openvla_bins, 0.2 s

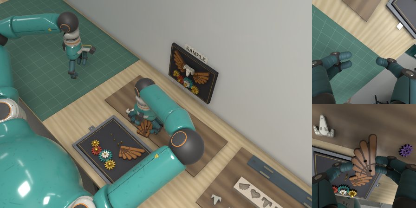R -41 93 1199, -3 62 79, 91 34 -24, 46, tips 0 -32 129, 12 31 131, -12 31 131. L -314 -139 1240, -4 62 79, -17 77 -61, 52, tips 0 35 132, 12 -34 133, -12 -34 133. Base. Camera 1074, 4 -61 -79

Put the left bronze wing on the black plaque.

86 130 125 129 100 92 63 128 128 128 128 128 128 128 128 128 128 128 128 128 128 128 104 128 128 128 128 128 128 128 128 128 128 128 128
